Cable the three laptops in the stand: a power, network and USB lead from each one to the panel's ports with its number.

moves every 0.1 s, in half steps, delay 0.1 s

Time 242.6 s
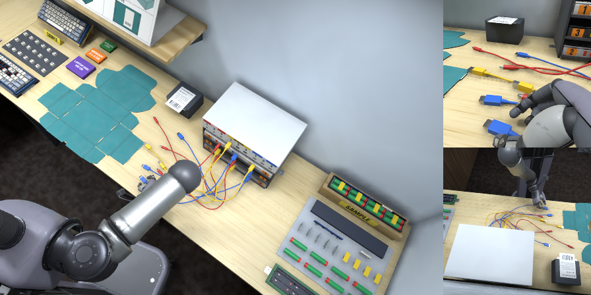C563 R441777350451571551572500569015t512520605i513558605m505537562r492534556e485687321

R497520501
hold
hold
hold
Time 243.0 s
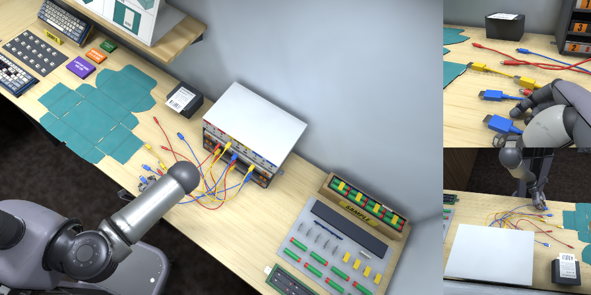C563 R441780351452571551572500569015t514520605i513558605m505537562r492534556e485690322

Rt499505500i500497500
Rt499506500i500496500
hold
Rt499505500i500495500
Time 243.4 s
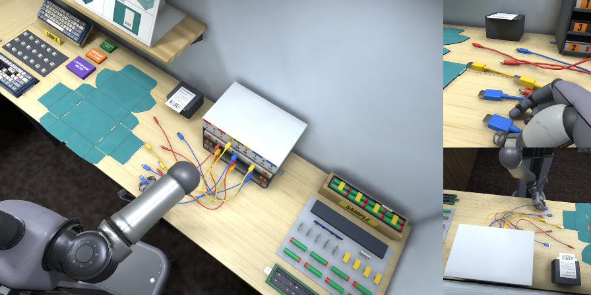C563 R441780351452571551572500569011t514523605i513557605m505537562r492534556e485690322

Rt499505500i500495500
Rt498505500i500495500
Rt498505500i500494500
Rt499502499i500497499
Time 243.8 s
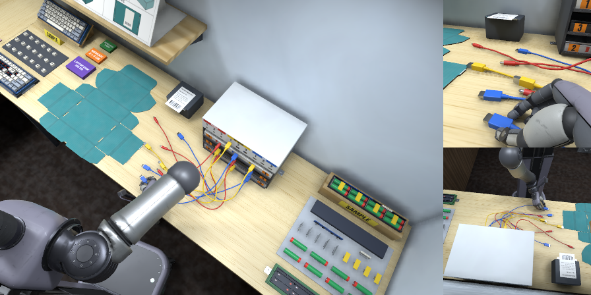C563 R441780351452571551572499569006t514527605i513554606m505537562r492534556e485690322

Rt499510496i501489496m500500499r500500499
Rt501518492i503481492m500500497r500500497
Rt501524490i504477490
Rt501523491m500500497
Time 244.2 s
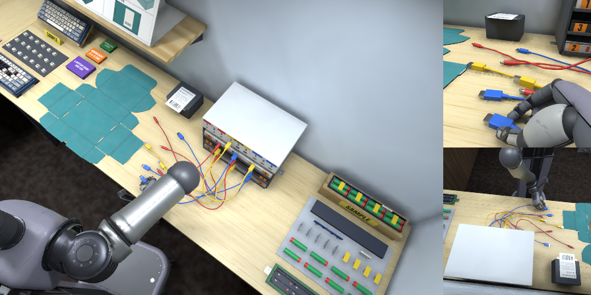C563 R441780351452571551572499569003t514529604i514552605m506537560r492534554e485690322

Rt501522491i503479491m500500497r500500498
R498496499r500500498
R498486499m500500497r500500498
R500470500
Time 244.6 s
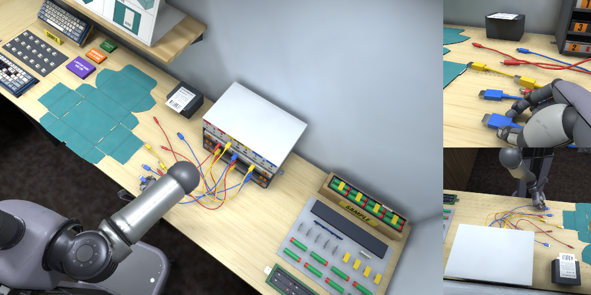C563 R441780351452571551572500569002t513530604i518552606m506537557r492534551e485690322

R504458500t504514495i498484494m500500498r500500498
R524444502t503509498i496490497m500500498
R548438499500502500500m500500498r500501498
R575440480500506500500m500500498r500501498
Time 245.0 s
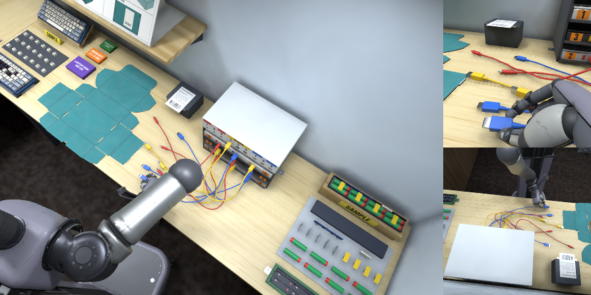C563 R442774351452571551572500569002t510530604i516552606m506537555r492534550e486684321

R590448456500508500500m500501498
R598462431500512500500
R595476415500514500500
R592488404500518500500t502511496i501489496r500501499
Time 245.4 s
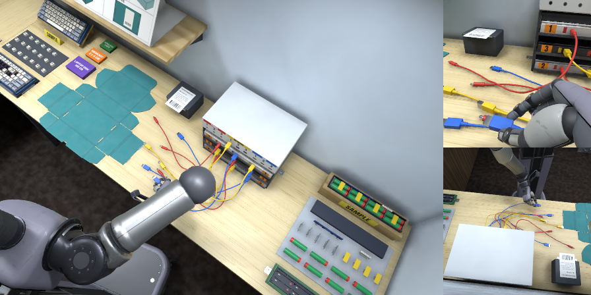C563 R456765346454571553575500566004t511528605i513552606m506538553r492535548e495672310

R589496401500522500500
R590500399500526500500
R591502402500528500500
R593500405500534500500
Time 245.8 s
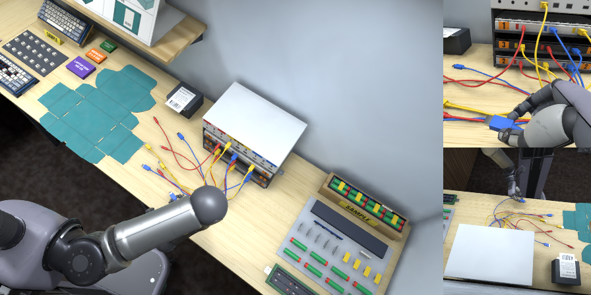C563 R472764330460571558582500557004t511528604i513552605m506538552r492536547e502669297

R596498413500538500500t502512496i502488496
R597492428500542500500
R594486445500546500500
R589480467498548499500t502514495i503486495
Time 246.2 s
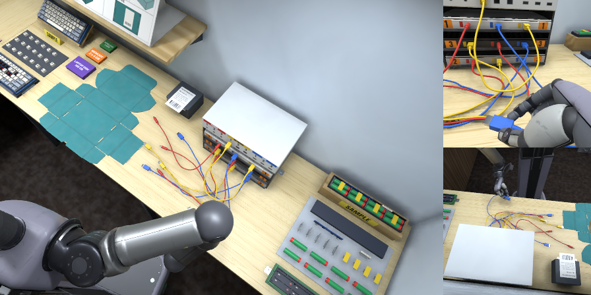C563 R491764314474571566593500536004t511528604i513552605m506538552r492536547e504667288

R585474487498548499500t501512496i502488496
R578466509500548500500t501511497i501489497
R573460524501548498500
R569456540501550498500t502513496i502487496
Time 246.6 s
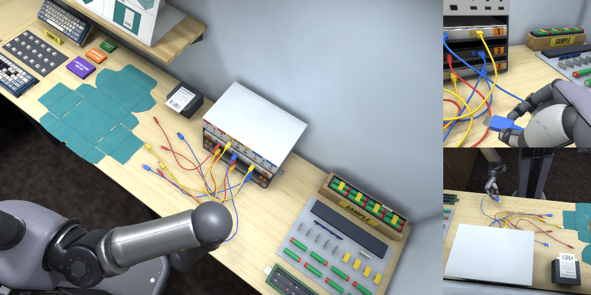C563 R506759312493571570600501509004t511529604i513552606m506538552r492536547e503660285

R565450552498548499500t502511497i502489496
R562446566500548500500
R559440576500548500500
R557436586500548500500
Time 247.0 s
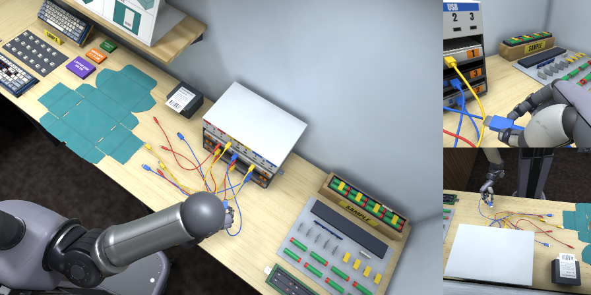C563 R518751321513571569598500482004t511528605i513552605m506538552r492536547e499651287

R555434594500548500500
R548434600500546500500
R542436598500544500500t501513496i502487496
R533444585500536500500t501516495i502485495
